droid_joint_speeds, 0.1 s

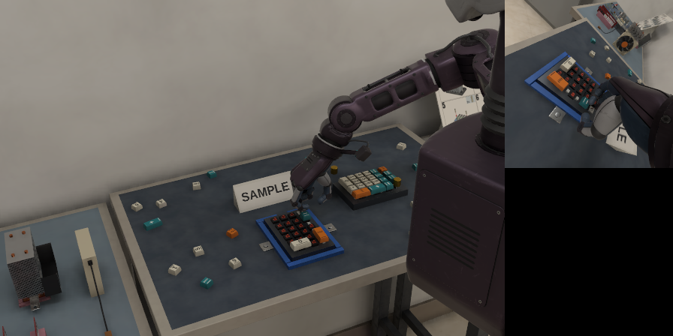R joints 94 42 -117 98 104 -38 -28, 483 -100 43, -3 -13 -99, 27 95 -14, 10, tips 14 23 90, 14 55 92, 5 36 62, -8 34 55, -18 33 50. Torso joints 649. Base. Camera -265 585 758, 69 -50 -52, -60 -80 -4

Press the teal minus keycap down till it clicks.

[-0.13, -0.03, 0.00, -0.08, -0.05, 0.08, -0.04, 0.88, 0.000, 0.000, 0.000, 0.000, 0.000, 0.000, 0.000, 0.000, 0.000, 0.000, 0.000, 0.000, 0.000, 0.000, 0.000, 0.000, 0.000, 0.000, 0.00]
